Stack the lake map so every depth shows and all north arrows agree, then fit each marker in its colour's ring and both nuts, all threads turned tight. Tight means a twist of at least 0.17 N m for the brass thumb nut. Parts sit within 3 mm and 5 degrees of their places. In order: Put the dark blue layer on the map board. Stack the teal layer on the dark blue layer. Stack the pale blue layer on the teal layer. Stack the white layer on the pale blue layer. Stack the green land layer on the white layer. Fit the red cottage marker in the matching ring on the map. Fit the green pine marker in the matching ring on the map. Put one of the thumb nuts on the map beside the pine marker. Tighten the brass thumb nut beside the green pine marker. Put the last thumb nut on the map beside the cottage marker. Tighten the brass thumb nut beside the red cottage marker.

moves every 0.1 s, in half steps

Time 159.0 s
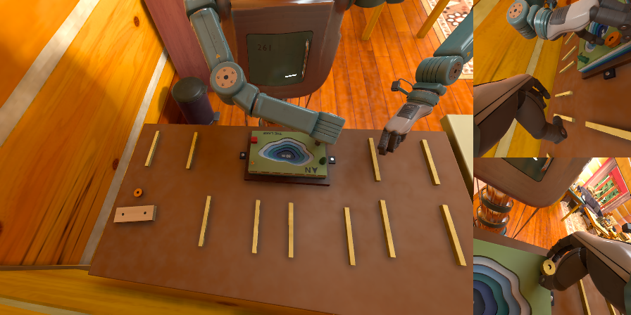C562 R557664350500600500558500582041t514519624i524575625m506575625e486608362 L597647325506589454578524557028t516483607i516424607m506457574e659587410

hold
hold
hold
R499500502t501505500i500495500m500494500
Rt501510500i500490500m500489500
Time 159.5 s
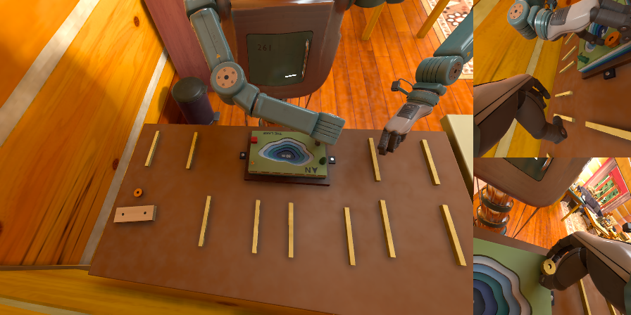C562 R557664350500600500558500582039t515520624i524573625m506574625e486608362 L597647325506589455578524557028t516483607i516424607m506457574e659587410

Rt501504500i500499500m500498499
Rt501516496i499493498m500493497
Rt500498500i500497500m500496500
R502500501500506500500i500497501m500500501
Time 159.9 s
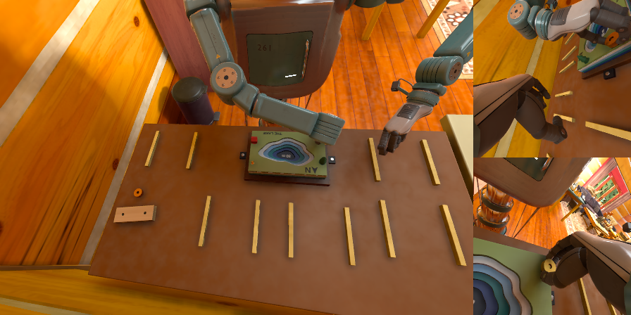C562 R557664350500600500558500581026t516526624i524566625m506567625e486608362 L597647325506589455578524557028t516483607i516424607m506457574e659587410

R501500502499536502500t500505499i500499500m500498499
R500500500499570502500t502524493i499493497m500493496e422506484
R498500499500586500500t504535486i498486494m499485493
R500498500501590498500t506535486i498485495m499483493
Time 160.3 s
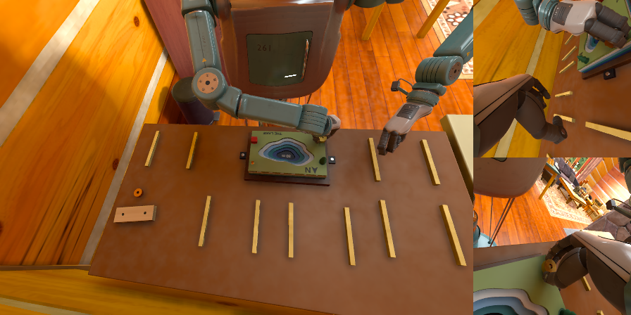C562 R557664350499600499586501551022t511529623i524565624m506568624e473609360 L596647325506589455578524557028t516483607i516424607m506457574e659587410

R502498499501588498500t509534486i497484495m499480492
R503498497501588498500t513533486e452506502
R501498496500588500500t517531488i497487496m499482493
R500498494500590500500t521527490i498491497m499484494
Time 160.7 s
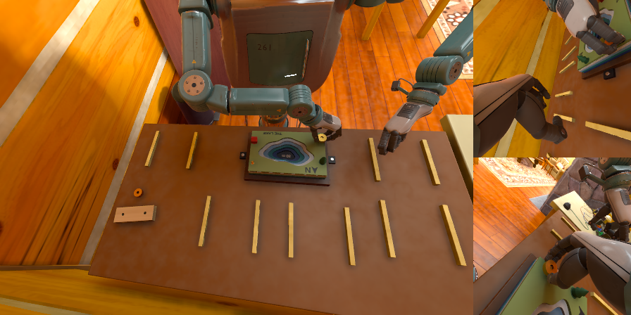C562 R558664351499600500599501484018t501531622i524561624m507567625e463610360 L597647325506589454578524558028t516483607i516424607m506457574e659586410

R500498492498590499500t523522493i498494498m499488496
R498498491498594499500t525518495i498496499m498489496
R498498491499596502500t523514497i498498499m498490497
R498498493499594502500t522511498i497498499m498491497
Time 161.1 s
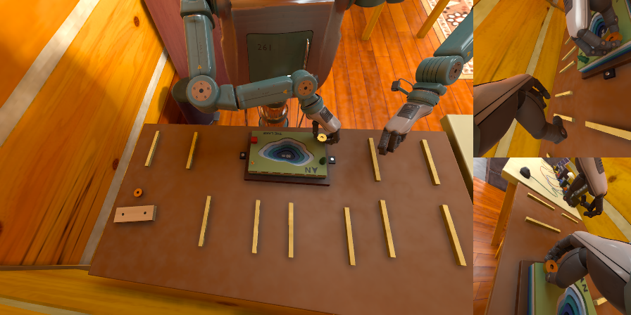C562 R558664351500600501570501429020t507530623i524561624m508570626e466617363 L597647325506589454578524558028t516483607i516424607m506457574e659586410

R494498490498568501500t517510498i498500500
R493500488498534501500t516512497i498500500m497485494
Rt507512496i499499500m497482493
Rt503515495i499498499m498481492
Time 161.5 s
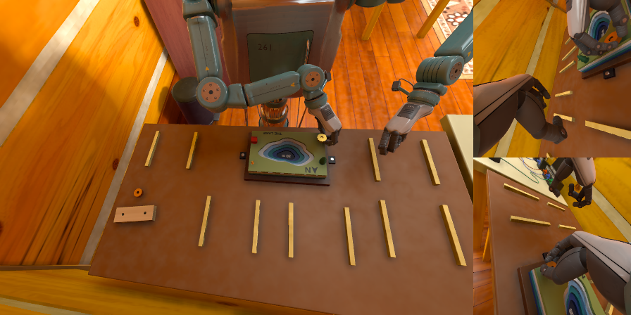C562 R559664351502600500555499416011t523538621i523558623m506569625e471620365 L597647325506589454578524558028t516483607i516424607m506457574e659586410

Rt496513495i500498499m500486495
Rt494507498i500501500m500490497
Rt493493501i500509501m500498498
Rt492482503i501515502m500504499
Rt492480503i501516502m500505500
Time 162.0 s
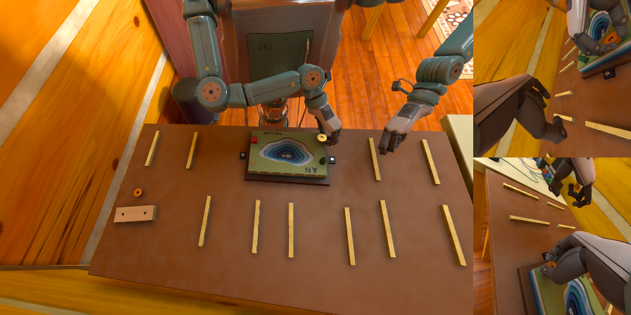C562 R559664351501600500554499416018t523535622i523565624m507570625e471620365 L597647325506589454578524557028t516483607i516424607m506457574e659586410

Rt490480502i501511501
Ri500504500
Rt499498500
Rt501502500i500499500
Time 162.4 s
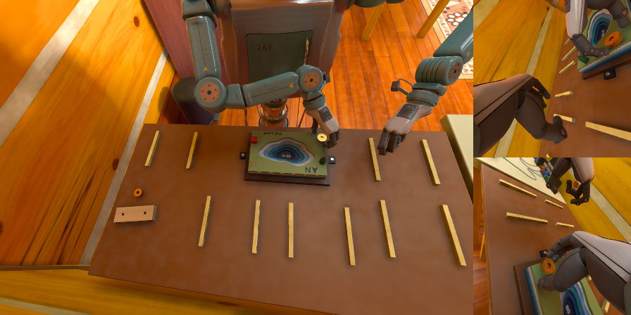C562 R557664350500600500553500415044t514516624i524575625m507575626e471620365 L596647325506589455578524557028t516483607i516424607m506457574e659586410

R500500500
R500498500
R500490500
R500482500
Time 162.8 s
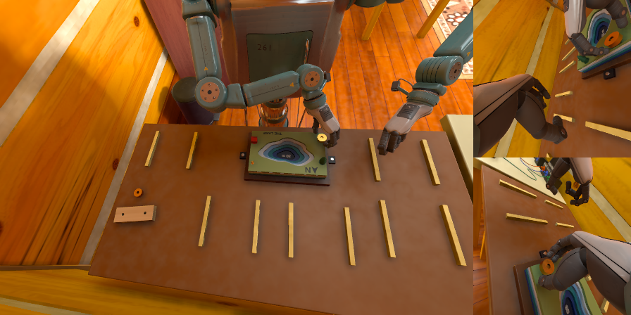C562 R557663350500600500553500415041t515519624i524574625m507575626e471620365 L597647325506589455578524557028t516483607i516424607m506457574e659586410

R500470500
R500458500
R500460500
R500470500
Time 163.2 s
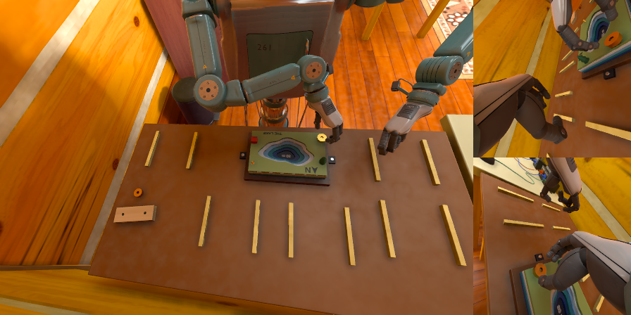C562 R557655350500600500553500415041t515519624i524574625m507575626e471617363 L597647325506589454578524557028t516483607i516424607m506457574e659586410

R500484500
hold
hold
hold
R488498497
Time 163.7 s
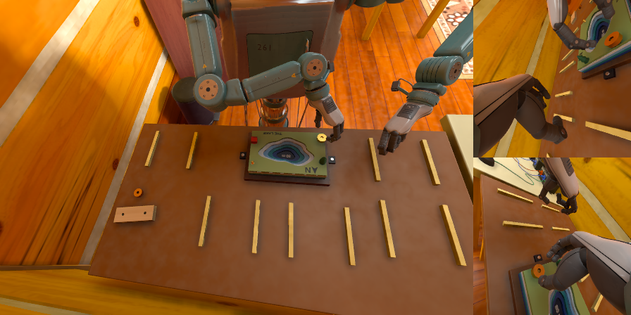C562 R557654350500600500553500415041t515519624i524574625m507575626e472616363 L597647325506589455578524557028t516483607i516424607m506457574e659586410

R473496493500502500500
R446494486500504500500
R424492482500504500500e427492495
R407490478496506501500
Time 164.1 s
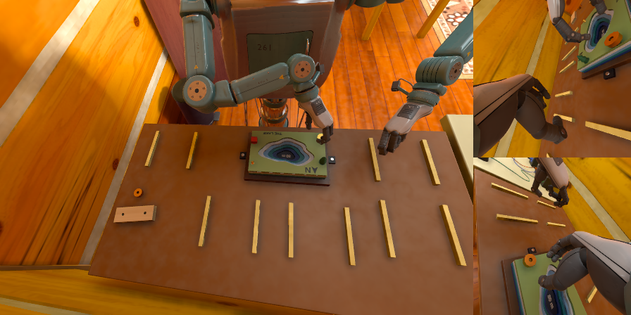C562 R547653347500600500551500414041t515519624i524574625m507575626e462616362 L597647325506589454578524557028t516483607i516424607m506457574e659586410

R397488473494506500500
R394490472490506499500
R394492472486506498500
R394494470482506497500e393488536
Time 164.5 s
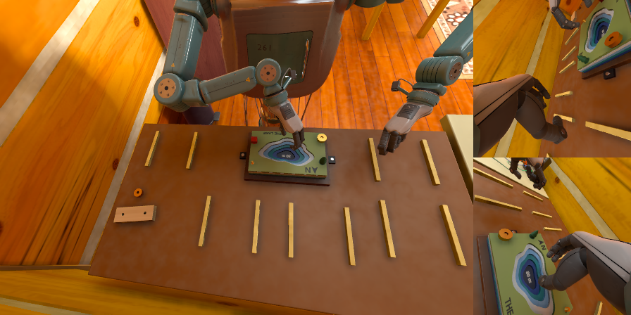C562 R528651342501600494548494412041t515519624i524574625m507575626e440614366 L597647325506589454578524557028t516483607i516424607m506457574e659586410

R394496470478506498500e395486547
R394498470476506498500e398488558
R396500471476504498500e401490569
R396500469474504497500e408488577
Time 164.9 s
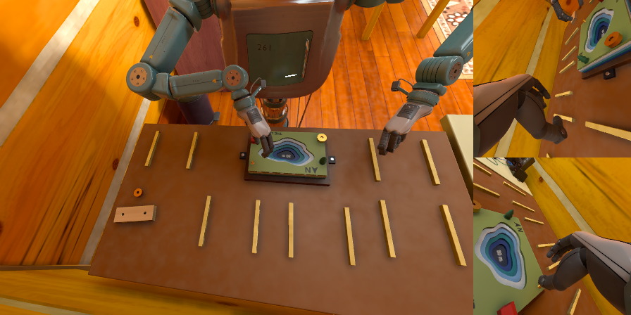C562 R502650335502597475543477413041t515519624i524574625m507575626e418612379 L597647325506589454578524557028t516483607i516424607m506457574e659587410

R395498469474506497500e414482583
R394500470478506496500
R394500470485506496500
R394500472492506498500
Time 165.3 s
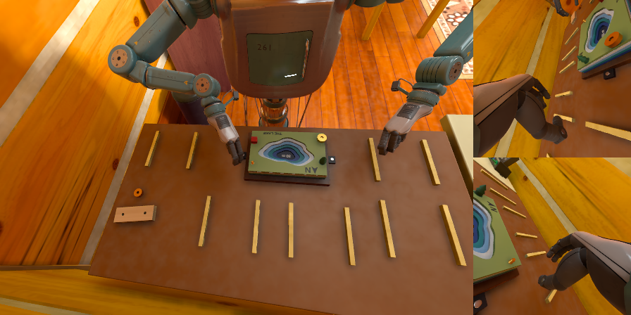C562 R483649328503592461540463416041t515519624i524574625m507575626e401607397 L597647325506589454578524557028t516483607i516424607m506457574e659586410

R393500474499506498500
R393500474507506498500
R391502476515506500500
R391502476520506501500
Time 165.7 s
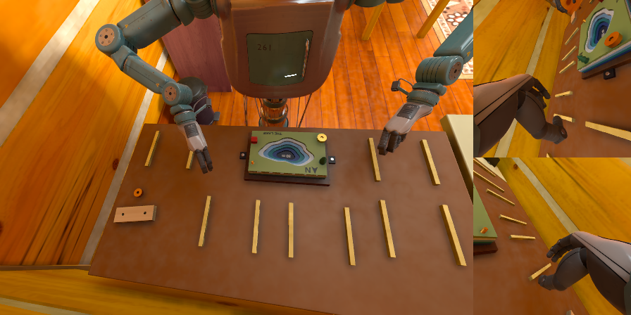C562 R457649323503593463535465413041t515519624i524574625m507575626e394598409 L597647325506589454578524557028t516483607i516424607m506457574e659586410

R392502478523506500500
R392502478525506500500
R392502478525506500500e495468505
R392502478522506502500e500476494
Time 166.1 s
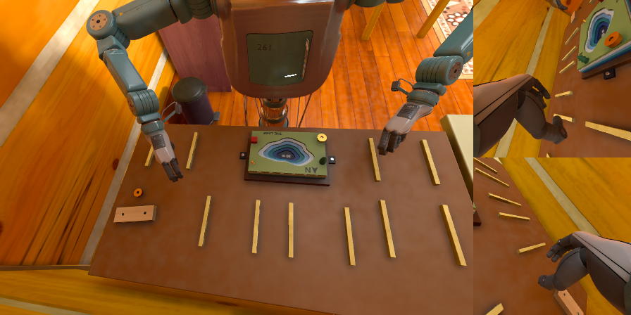C562 R434650319501598480532481407041t515519624i524574625m507575626e391591413 L597647325506589454578524557028t516483607i516424607m506457574e659586410

R392504478522506502500
R396514479520504501500
R398524480518504501500
R402540479514504502500
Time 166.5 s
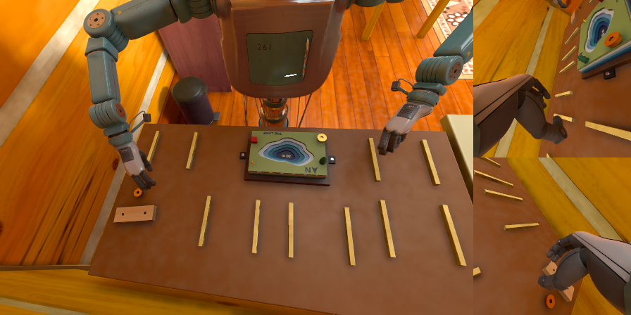C562 R414652315501600493528493404041t515519624i524574625m507575626e392590409 L597647325506589454578524558028t516483607i516424607m506457574e659586410

R408550480510504503500
R418558483506504502500
R430558484504504501500
R451546489501504502500
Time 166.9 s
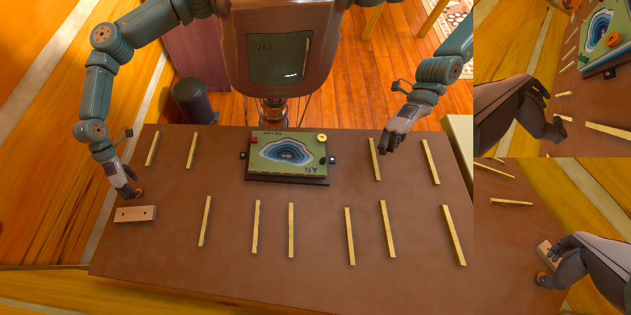C562 R393664311501600500525500403041t515519624i524574625m507575626e396596401 L597647325506589455578524557028t516483607i516424607m506457574e659586410

R470528494
R486512496
R496504499
hold
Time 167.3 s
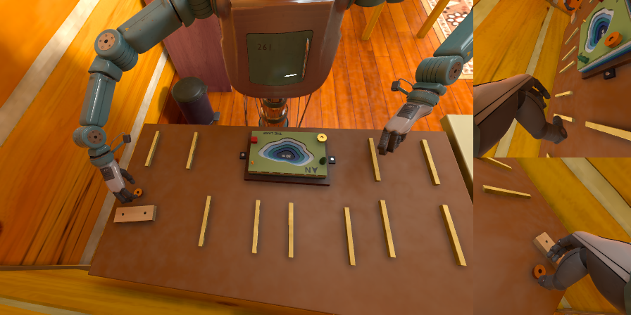C562 R390668310500600500524500403041t515519624i524574625m507575626e398598399 L597647325506589455578524557028t516483607i516424607m506457574e659586410

hold
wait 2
R498498499
hold
hold
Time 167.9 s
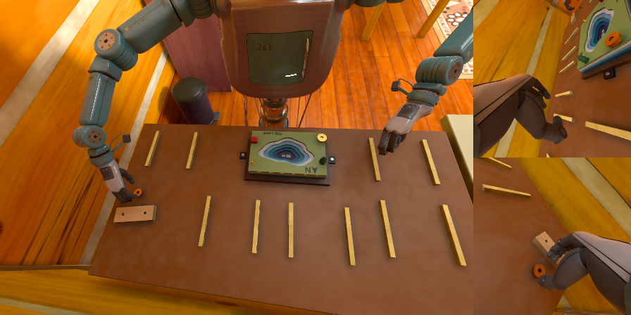C562 R389668310499600500524500403041t515519624i524574625m507575626e398598399 L597647325506589455578524557028t516483607i516424607m506457574e659586410

hold
R500512500
R502526501
R502536501499500498500
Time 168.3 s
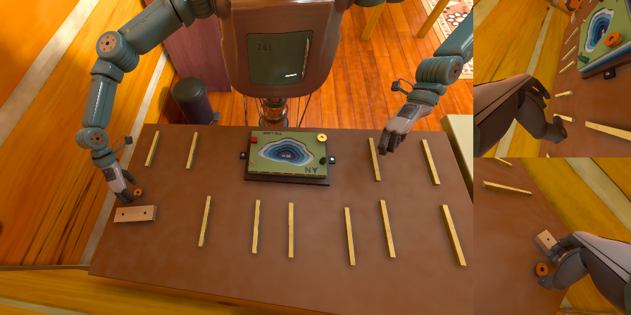C562 R390671310500600500524500403041t515519624i524574625m507575626e398599398 L597647325506589455578524557028t516483607i516424607m506457574e659586410

R500538500
R500534500e508512492
R500524500
R500512500
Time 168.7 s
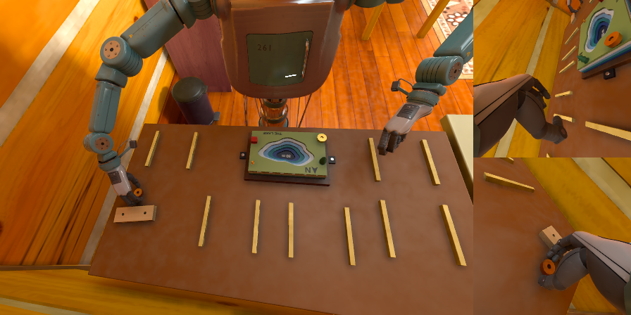C562 R390677310501600499524499403041t515519624i524574625m507575626e400603397 L597647325506589454578524557028t516483607i516424607m506457574e659587410

R500504500
hold
hold
Rt500502500i500498500m500496499
R500498500502500501500t500504500i500496500m500494499
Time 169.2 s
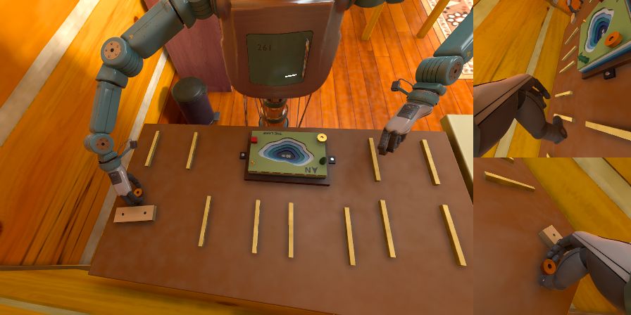C562 R390678310500600500524499403039t515519624i524573625m507573625e400603396 L597647325506589454578524557028t516483607i516424607m506457574e659587410

Rt500504500i500496500
Rt500504500i500496500m500495500
Rt500504500i500496500m500496500
Rt500504500i500496500m500496500
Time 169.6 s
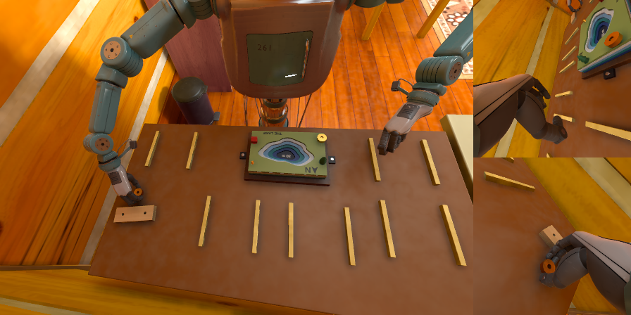C562 R390677310500600500524500403029t515524624i524568625m507567625e400603396 L597647325506589455578524557028t516483607i516424607m506457574e659587410

Rt500504500i500496500m500495500
Rt500499500i500496500m500501500
R500490500i500496500
R500476500t500504500i499500500m499498500
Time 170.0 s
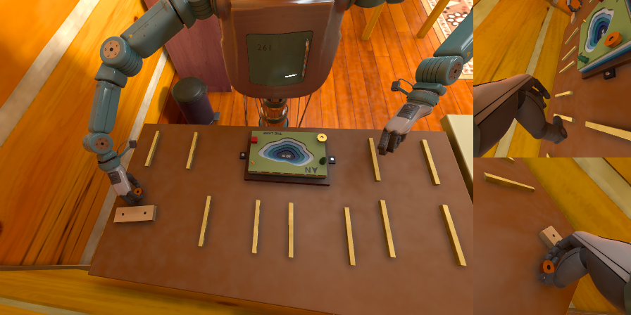C562 R390676310500600500524500403028t515523624i524564625m507567625e400602396 L597647325506589455578524557028t516483607i516424607m506457574e659587410

R500458500t501511498i499498499m499494499
R500442500t501512498
R500434500i499495499m500495498
R500438500t501511497m500494498
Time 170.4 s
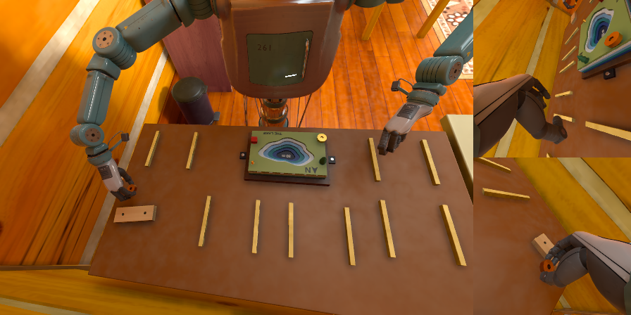C562 R390666310500600500524500403024t515526624i524566625m506565625e397597399 L597647325506589454578524557028t516483607i516424607m506457574e659587410

R500452500t501513496i499493498m500493497
R500468500t501514496
R500484500t501515496i499492498m500492497
R500494500i499493498
